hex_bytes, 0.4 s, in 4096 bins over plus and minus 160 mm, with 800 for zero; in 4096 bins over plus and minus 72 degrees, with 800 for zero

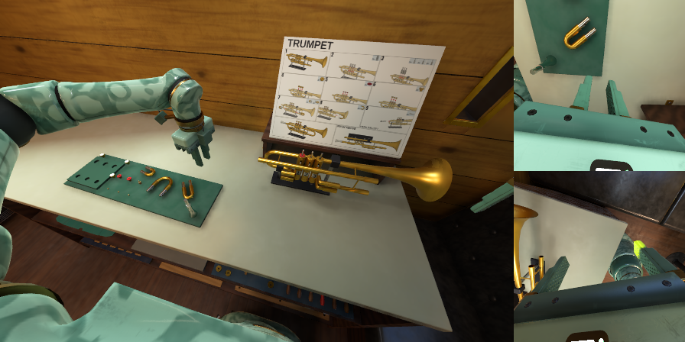R 423 283 109, 0 100 -1, 26 -1 -97, 110. L -168 386 398, 0 100 1, 44 -1 90, 25. Base. Head 15 48. Camera 523, 0 74 67, 100 0 0

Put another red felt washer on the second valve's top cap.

800800800800800800000CF35FB9437FD7FE7ACC4D800800800800800
